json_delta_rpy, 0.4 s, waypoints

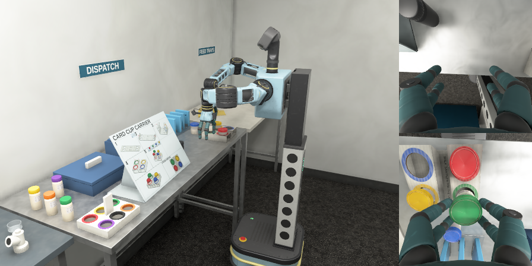R 409 6 974, 0 0 -100, 2 100 0, 44, tips 19 -30 131, 19 31 131, -19 30 131, -19 -30 131. L 334 257 968, 0 0 -100, -3 -100 0, 84, tips 18 50 131, 19 -50 131, -19 -50 131, -19 50 131. Base. Camera -246 1768 1530, 36 -87 -32, -92 -38 0

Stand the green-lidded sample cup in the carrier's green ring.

{"right": {"position": {"x": 0.2, "y": -0.7, "z": -6.9}, "rotation": {"roll": 0.1, "pitch": 0.0, "yaw": 0.0}, "grip": 0.27, "thumb": {"thumb_x": -0.3, "thumb_y": 14.7, "thumb_z": -3.6}, "index": {"index_x": 0.0, "index_y": -24.7, "index_z": -7.0}, "middle": {"middle_x": 0.0, "middle_y": -22.9, "middle_z": -6.8}, "ring": {"ring_x": 0.0, "ring_y": 22.7, "ring_z": -6.7}}, "left": {"position": {"x": 0.7, "y": -0.6, "z": 0.2}, "index": {"index_x": 0.0, "index_y": -0.1, "index_z": -0.5}, "middle": {"middle_x": 0.0, "middle_y": -0.3, "middle_z": 0.0}, "ring": {"ring_x": 0.0, "ring_y": 0.3, "ring_z": 0.0}}, "base": {"forward": 0.0, "left": -0.1, "turn_left": 0.0}}
